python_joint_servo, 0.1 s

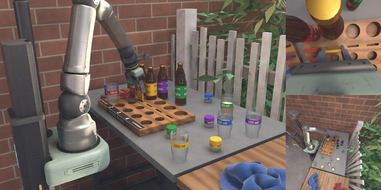R joints -25 11 9 124 -22 32 50, 438 216 90, 31 1 -95, 1 -100 -1, 47. Torso joints 413. Base. Camera -235 -1000 522, 47 83 -32, 86 -50 -3
arm.servo_j([-0.435, 0.196, 0.156, 2.157, -0.377, 0.551, 0.876])
arm.gripper.move(0.047)
torso.move(0.413)
base.move(0.000, 0.000, 0.000)

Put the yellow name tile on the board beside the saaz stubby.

arm.gripper.move(0.041)
